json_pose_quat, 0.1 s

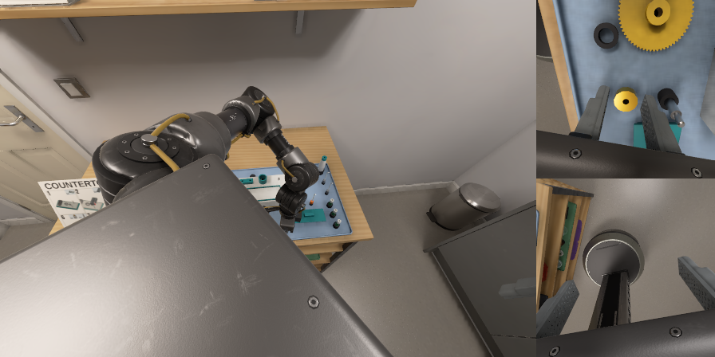R 408 -206 393, 0 0 -100, 0 -100 0, 110. L 333 245 24, 0 0 -100, 74 67 0, 36. Base. Head 52 54. Camera 96 58 733, 37 46 -81, 78 -62 0
{"right": {"position": [0.408, -0.206, 0.393], "rotation": [0.000, 1.000, -0.001, 0.000], "gripper": 0.110}, "left": {"position": [0.333, 0.245, 0.024], "rotation": [0.000, 0.404, 0.915, -0.001], "gripper": 0.036}, "base": [0.000, 0.000, 0.000], "head": [0.899, 0.940]}

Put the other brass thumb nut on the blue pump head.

{"left": {"position": [0.333, 0.245, 0.020], "rotation": [0.001, 0.404, 0.915, -0.001]}, "head": [0.898, 0.940]}
